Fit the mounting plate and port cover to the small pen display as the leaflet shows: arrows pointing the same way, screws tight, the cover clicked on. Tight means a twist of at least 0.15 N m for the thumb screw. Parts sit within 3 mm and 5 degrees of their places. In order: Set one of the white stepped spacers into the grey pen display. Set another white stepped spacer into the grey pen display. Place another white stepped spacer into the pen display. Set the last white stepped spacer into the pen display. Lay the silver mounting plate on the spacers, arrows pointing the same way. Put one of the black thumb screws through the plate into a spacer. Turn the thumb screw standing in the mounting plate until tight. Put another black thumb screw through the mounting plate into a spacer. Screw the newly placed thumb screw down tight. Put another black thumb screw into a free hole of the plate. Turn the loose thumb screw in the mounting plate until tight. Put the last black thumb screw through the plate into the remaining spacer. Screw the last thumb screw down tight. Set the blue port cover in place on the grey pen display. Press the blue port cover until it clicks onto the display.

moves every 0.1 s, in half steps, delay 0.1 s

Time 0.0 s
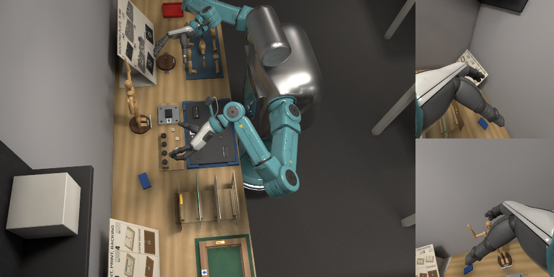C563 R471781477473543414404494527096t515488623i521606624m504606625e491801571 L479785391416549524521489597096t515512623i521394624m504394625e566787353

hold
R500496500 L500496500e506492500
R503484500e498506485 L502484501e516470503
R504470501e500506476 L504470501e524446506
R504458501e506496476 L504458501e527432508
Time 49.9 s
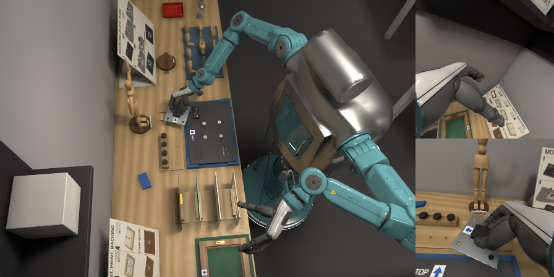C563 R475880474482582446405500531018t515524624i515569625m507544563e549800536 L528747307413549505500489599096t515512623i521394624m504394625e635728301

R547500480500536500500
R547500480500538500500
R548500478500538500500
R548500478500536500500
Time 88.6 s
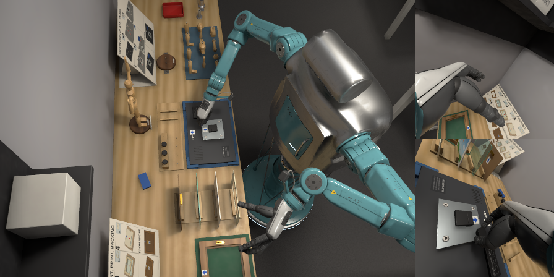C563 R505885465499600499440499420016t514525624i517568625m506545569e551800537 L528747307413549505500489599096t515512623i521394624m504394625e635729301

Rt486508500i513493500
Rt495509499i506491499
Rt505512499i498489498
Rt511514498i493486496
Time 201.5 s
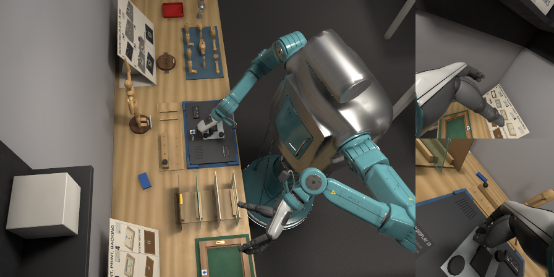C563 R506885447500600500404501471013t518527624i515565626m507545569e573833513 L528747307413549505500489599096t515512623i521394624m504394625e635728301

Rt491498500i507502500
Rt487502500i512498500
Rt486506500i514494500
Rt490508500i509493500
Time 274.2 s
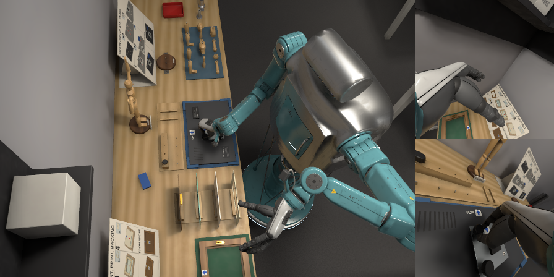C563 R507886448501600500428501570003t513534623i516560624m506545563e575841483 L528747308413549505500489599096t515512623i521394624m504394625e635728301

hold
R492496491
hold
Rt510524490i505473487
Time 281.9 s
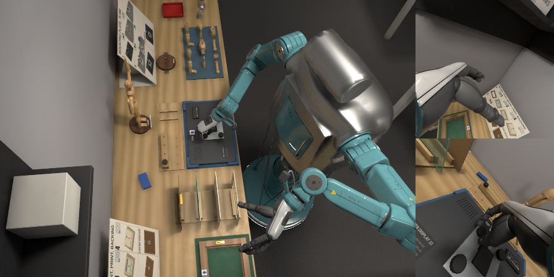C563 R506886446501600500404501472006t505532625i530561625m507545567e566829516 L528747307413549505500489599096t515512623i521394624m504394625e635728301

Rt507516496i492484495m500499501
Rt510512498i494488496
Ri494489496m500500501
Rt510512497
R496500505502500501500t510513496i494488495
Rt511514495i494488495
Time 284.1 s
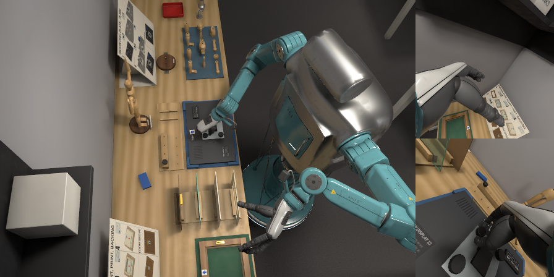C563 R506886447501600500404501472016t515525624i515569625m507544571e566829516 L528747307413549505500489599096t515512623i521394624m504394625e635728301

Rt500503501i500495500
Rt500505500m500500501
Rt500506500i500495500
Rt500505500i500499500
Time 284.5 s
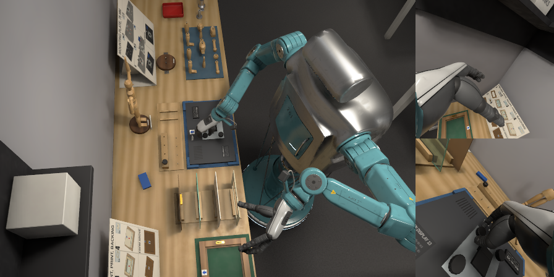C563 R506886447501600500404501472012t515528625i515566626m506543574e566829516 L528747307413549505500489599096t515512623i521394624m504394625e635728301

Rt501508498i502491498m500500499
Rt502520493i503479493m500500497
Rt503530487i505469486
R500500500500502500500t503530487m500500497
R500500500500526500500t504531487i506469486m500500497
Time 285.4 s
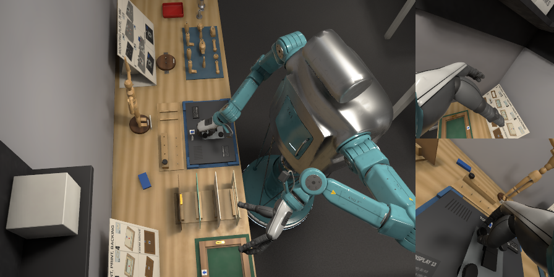C563 R506886446501600499402501519007t508531624i515563625m506544567e572837502 L527747307413549505500489599096t515512623i521394624m504394625e635728301

R502500504503568500500t513532487m500500497
R503500503501560498500
R505500504501554498500t517532487i505471487m500501497
R504498498501540498500
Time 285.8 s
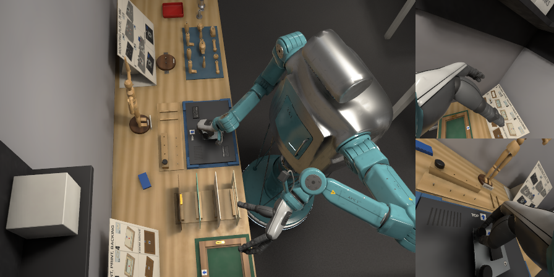C563 R506886447500600499419501558006t506532623i516562625m506544564e575841487 L527747307413549505500489599096t515512623i521394624m504394625e635728301

R503498497501524498500t518531487
R500498494500514500500
R498498493500510500500
R498498493499510502500
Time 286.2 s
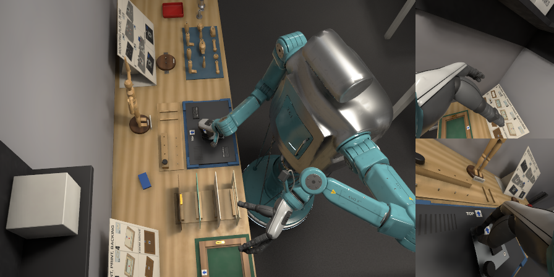C563 R506886447501600500428501569004t509533623i516561625m506545563e575841483 L528747307413549505500489599096t515512623i521394624m504394625e635728301

R498498493499510502500e491498489
R494498492499508502500
Rt514528487i505473487
hold
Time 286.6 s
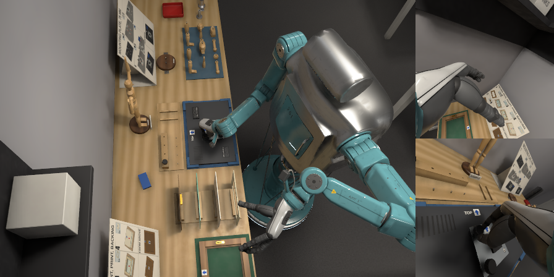C563 R507886448501600500432500573003t511534623i516560625m506544563e575841482 L528747307413549505500489599096t515512623i521394624m504394625e635728301

hold
R498500499500500500500t515528487i505474488
hold
hold
hold
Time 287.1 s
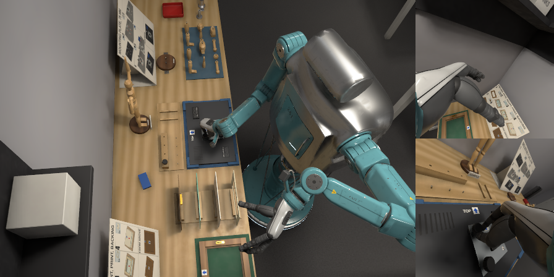C563 R508886448502600501432500574000t516536623i516557624m506544563e575841482 L528747307413549505500489599096t515512623i521394624m504394625e635728301

hold
Rt508521491i503482492
Rt503508498i501493498
Rt500499500i500501500
Ri500501500
Rt501499500i500501500
Rt502499500i500501500
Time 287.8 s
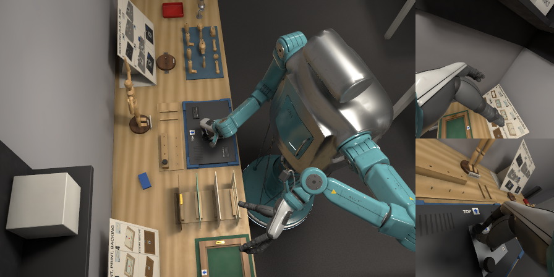C563 R508886448502600501432500574004t514533623i516560624m506544563e575841482 L528747307413549505500489599096t515512623i521394624m504394625e635728301

Rt503495500i500504500m500500501
Rt503493500i500507500m500500504
Rt504493501i500509501m500499504
Rt502495501i500505501m500499507
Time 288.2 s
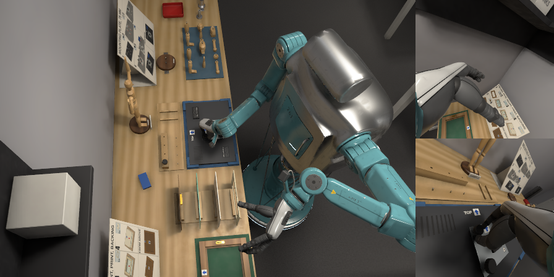C563 R507886447501600501432500573013t515527623i516566625m506544565e575841482 L528747307413549505500489599096t515512623i521394624m504394625e635728301

Rt500498501i500501501m500499507
R497500497500494500500t499500500m500500506
R494498492499486502500m500500502
R495498493499474502500t499501500m500501502
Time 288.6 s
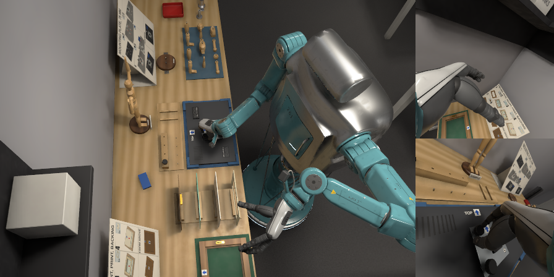C563 R506886447501600500430500571017t516524624i516569626m506543573e574841482 L528747307413549505500489599096t515512623i521394624m504394625e635728301

R497498497500466500500
R500500500498462499500
R500500500500462500500
R500500500500460500500
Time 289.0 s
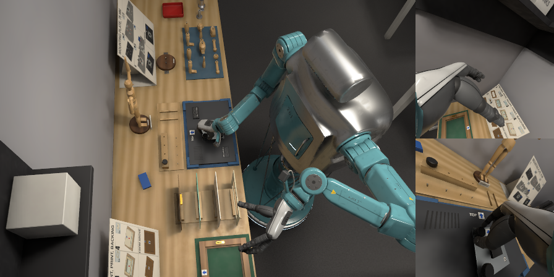C563 R506886446501600500415501553017t515525624i516569626m506544574e575840490 L528747307413549505500489599096t515512623i521394624m504394625e635728301

R500500500500460500500
R502502501498460499500e491486553
R500500500497462500500
R499500502500462500500
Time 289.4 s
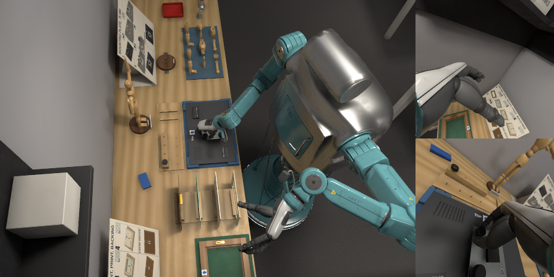C563 R506886446501600500404501526017t515525624i516569626m506544574e573838500 L528747307413549505500489599096t515512623i521394624m504394625e635728301

R500500500500460500500
R500500500500460500500
R500500500498462499500
R500500500498462499500
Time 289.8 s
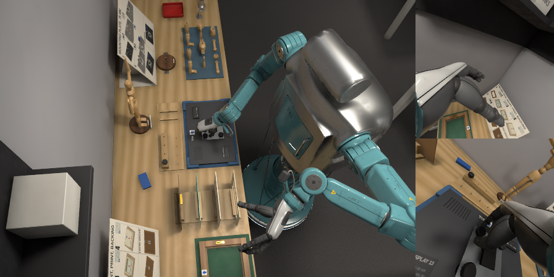C563 R506886446501600501400501498017t515525624i516569626m506544574e570834509 L528747307413549505500489599096t515512623i521394624m504394625e635728301

R499500502500462500500
R499500502499470502500
R500500500497480500500
R500500500498490499500
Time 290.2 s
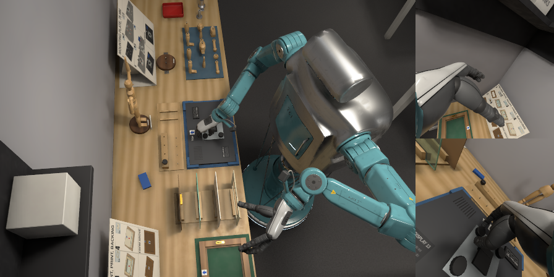C563 R506886446500600500403500474017t515525624i516569626m506544574e567830516 L528747307413549505500489599096t515512623i521394624m504394625e635728301

hold
R500500500
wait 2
Rt500504500i500493499
hold
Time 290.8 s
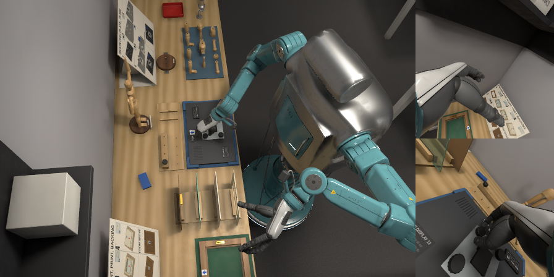C563 R506886446501600500404501472015t515525624i516568626m506544574e567829516 L528747307413549505500489599096t515512623i521394624m504394625e635728301

Rt500504500i500494500
Rt500504500i499500500
Rt500502499i500497499
Rt500507498i501491497m500500498
Rt501512496i503485495m500500497
Rt501514496i503484495m500500497
Rm500500497
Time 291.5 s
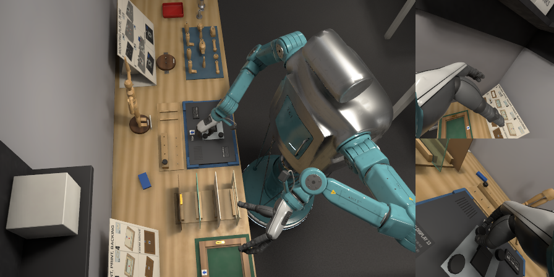C563 R506886446501600500404501472009t516530624i516564625m507544571e567829516 L528747307413549505500489599096t515512623i521394624m504394625e635728301

Rm500500497
Rm500500497
Rm500500497
hold
Rm500500497
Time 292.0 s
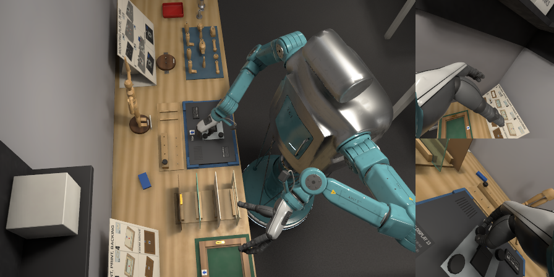C563 R506886446501600500404501472009t516530624i516564625m507544567e567829516 L528747307413549505500489599096t515512623i521394624m504394625e635728301

hold
Rm500500497
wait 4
Rm500501499
hold
hold
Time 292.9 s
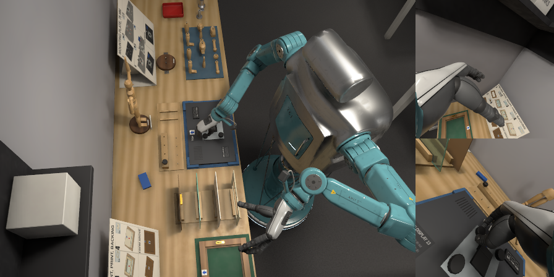C563 R506886446501600500404501472010t516530624i516564625m507545563e567829516 L528747307413549505500489599096t515512623i521394624m504394625e635728301

Rt501510497i501490497m500499501
Rt500497500i500503500m500499503
Rt499495500i502505500
Rt494497500i506503500m500500503
Rt488501500i511498500
Rt485506500i513494500m500500502
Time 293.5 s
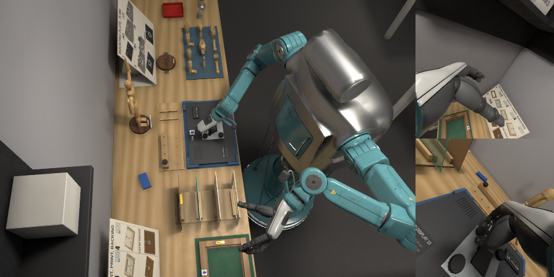C563 R506886446501600500404501472015t512526624i520568625m507544566e567829516 L528747307413549505500489599096t515512623i521394624m504394625e635728301

Rt490508500i510492500m500500502
Rt496510499i502491499
Rt503514498i494487497
Rt508517497i492484495m500500501
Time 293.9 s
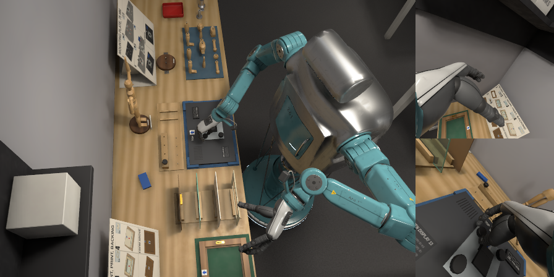C563 R506886446501600500404501472004t505532625i530558625m507544568e567830516 L528747307413549505500489599096t515512623i521394624m504394625e635728301

Rt510512498i493489496
Rt510511497m500500501
Rt510512496i493489495
R496500505502500501500t511513496i494489495
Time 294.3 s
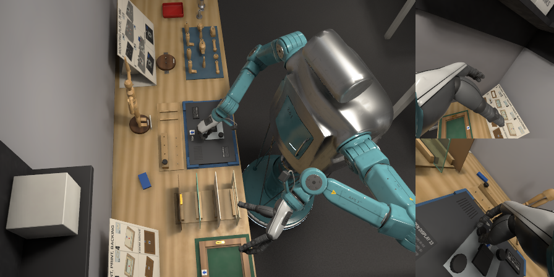C563 R506886446501600500404501472003t506533625i527558625m507544569e567830516 L528747307413549505500489599096t515512623i521394624m504394625e635728301

Rt512514495i493488494
R495500506t513514494
Rt514515494i495488494m500500501
Ri496487495
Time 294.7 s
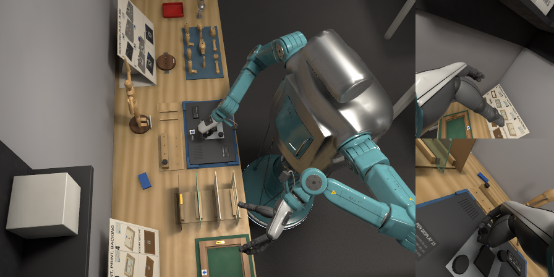C563 R507886445501600499404501471003t516533624i521559624m507544570e567830516 L528747307413549505500489599096t515512623i521394624m504394625e635728301

Rt505514495
Rt498509497i499490497
Rt496496500i499500499
Rt496486503i498510501
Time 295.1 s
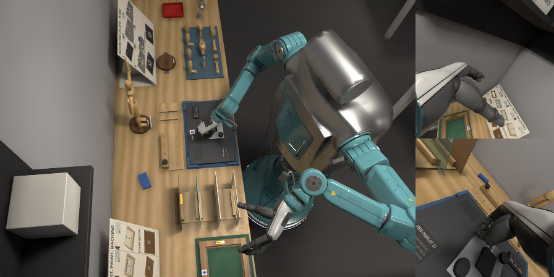C563 R506886444501600499404501471000t522540621i517558624m507544570e567830515 L528747307413549505500489599096t515512623i521394624m504394625e635728301

Rt496485503i497511501
Rt495488502
R499500504i500503500
Rt498498500
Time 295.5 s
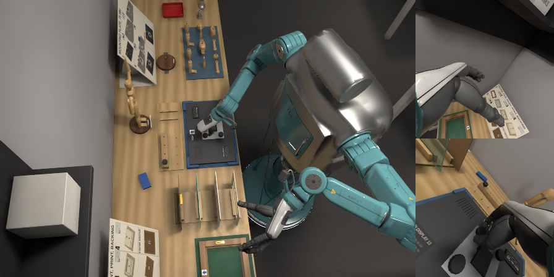C563 R506886447501600500404501472016t517525624i515568625m507544570e567829516 L527747308413549505500489599096t515512623i521394624m504394625e635728301

Rt498499500
Rt500501500m500500501
Rt499500500m500500502
hold
Rt499501500i499499500m499499503
Rt499503500i499497500
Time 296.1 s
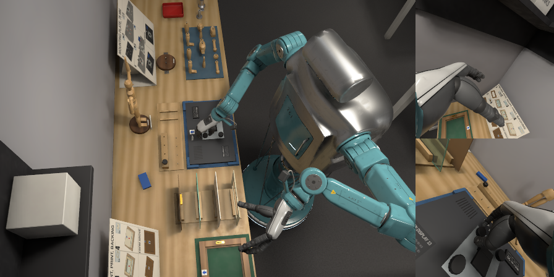C563 R506886446500600500404501472016t515525624i515569625m506543573e567829516 L528747307413549505500489599096t515512623i521394624m504394625e635728301

Ri500496500
Rt500503500i500496500
Rt500503500i500496500
Ri500496500
Rt501504499i501494498
Rt502516495i503483494m500500498
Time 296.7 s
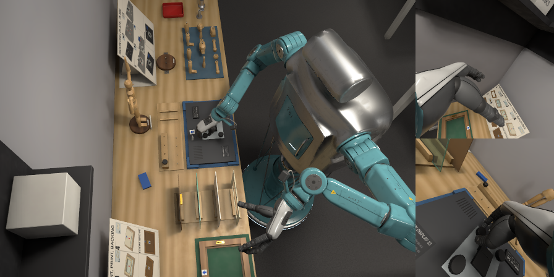C563 R506886446500600500404501472009t515529624i516564625m506543574e567829516 L528747307413549505500489599096t515512623i521394624m504394625e635728301

Rt503527490i505473489m501500497
Rt503529488i505472487
R500500500500506500500t503529488i505471487m500500497e497500497
R500500500500534500500m500500497
R500500500500562500500m500500497
R501500498500576500500t504529488m500500497
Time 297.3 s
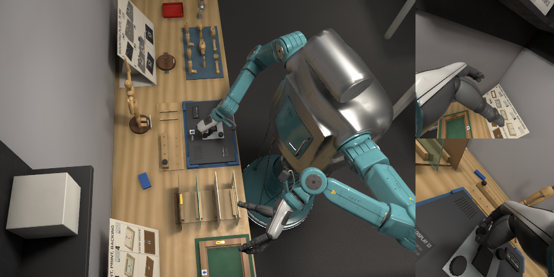C563 R506886447501600500401501487008t514530623i518563625m506543569e570833510 L528747307413549505500489599096t515512623i521394624m504394625e635728301

R500500500500578500500
R500500500501574498500t509529488i501472487m500500497e519530415
R500500503503568500500t513529488m500500497
R502498504503560500500e499512438
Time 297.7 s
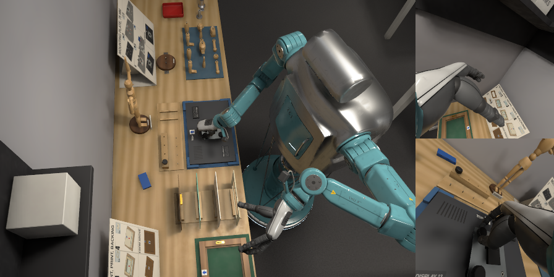C563 R505886446501600499408501538006t506532622i520562625m507543566e574840493 L527747307413549505500489599096t515512623i521394624m504394625e635728301

R504498501501552498500t517529489m500501498e484504454
R504498501501544498500t519529488
R504498501501536498500
R503498503500522500500t522529488m500501499
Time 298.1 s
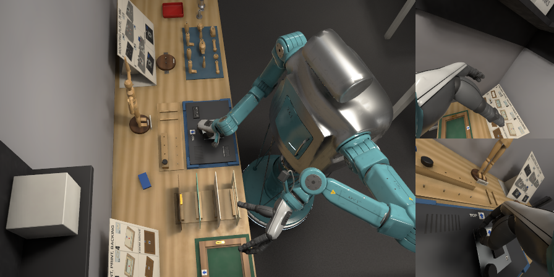C563 R506886446501600499426501567005t504532622i519560624m507544563e572841484 L527747307413549505500489599096t515512623i521394624m504394625e635728301

R504498501500510500500t523529488
Rt524530487
hold
R503498500501502498500t525530487
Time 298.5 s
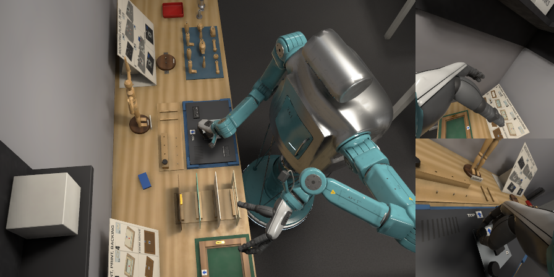C563 R506886446500600499431501572006t504532622i519561624m506545563e573841483 L527747307413549505500489599096t515512623i521394624m504394625e635728301

hold
hold
Rt514516496i500485495
R502498501500500500500t499500500i500499500
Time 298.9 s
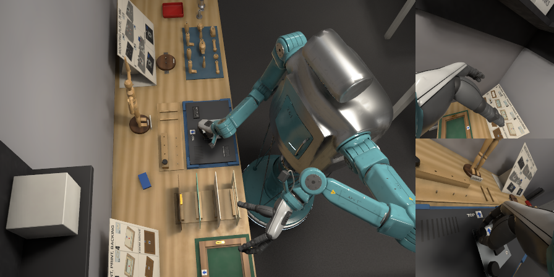C563 R506886446500600500431500572006t505532622i519561625m506545563e572841483 L527747307413549505500489599096t515512623i521394624m504394625e635728301

Rt500499500i500501500
R502496501t500499500i500501500
R503488500t501498500i500501500
R500476497t501498500i500502500
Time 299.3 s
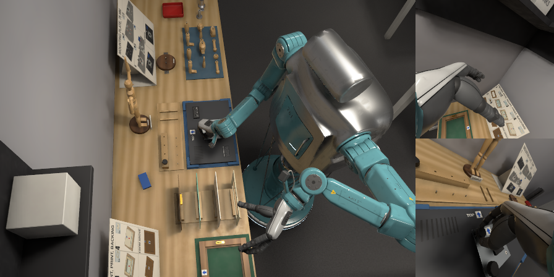C563 R506885447500600500431500572010t504529623i520564625m506545563e572841483 L528747307413549505500489599096t515512623i521394624m504394625e635728301

R488462492500494500500t505491501i499508500m500499504e479496500
R475454483500488500500t507492501i497510500m500499506
R457466473500478500500t508494501i497506500m500500506
R445482462501468498500t506498501i497501500m500500506
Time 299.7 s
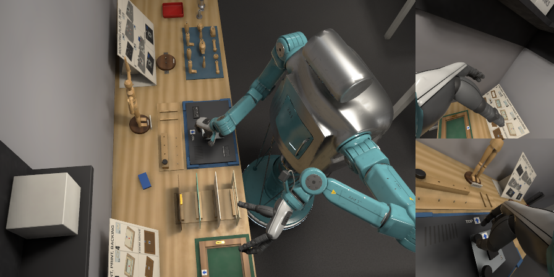C563 R501877443500600500425500566022t511521624i517573625m506544568e567840482 L528747307413549505500489599096t515512623i521394624m504394625e635728301

R438492459500464500500i498499500m500500505
R436494457500464500500m500499504
R436496457500464500500
R436498457499462502500t501501500m500500502
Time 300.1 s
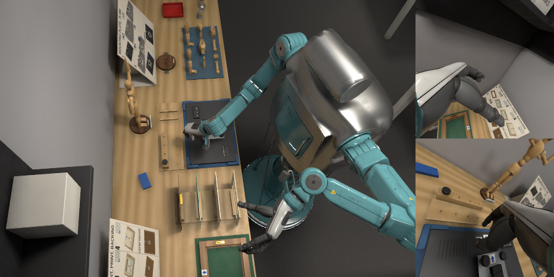C563 R488876435501600501410500544022t514521624i515572625m507543573e557837479 L528747307413549505500489599096t515512623i521394624m504394625e635728301

R436502457497462500500e450480493
R436504457497462500500t501500500e450476490
R436506457499464502500e454474486
R438508456499464502500
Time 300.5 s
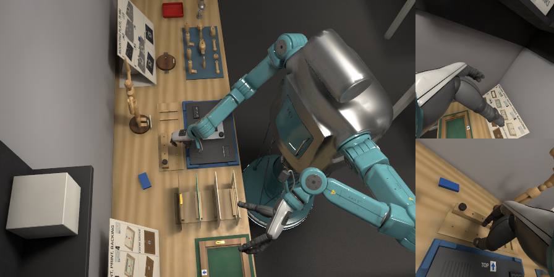C563 R474877426501600500402501519022t515521624i515572625m507544574e547832477 L528747307413549505500489599096t515512623i521394624m504394625e635728301

R439510457499464502500
R442510460499466502500
R455508469499472502500
R470506479497482500500
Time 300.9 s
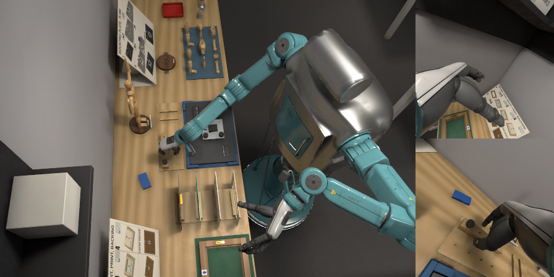C563 R463878418500600501400500496022t515521624i515572625m507544575e538826472 L527747307413549505500489599096t515512623i521394624m504394625e635728301

R487504491
R494500498500498500500
R500500500500498500500
hold
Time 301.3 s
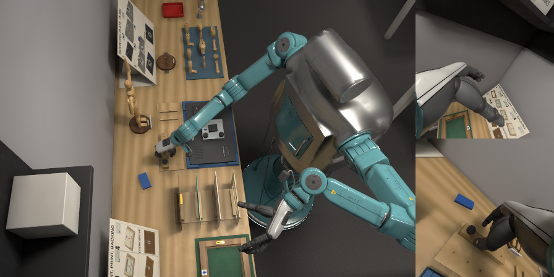C563 R461879417500600500400500492022t515521624i515572625m507544575e537825471 L528747307413549505500489599096t515512623i521394624m504394625e635728301

hold
hold
R498510493
R496520486
R495530482
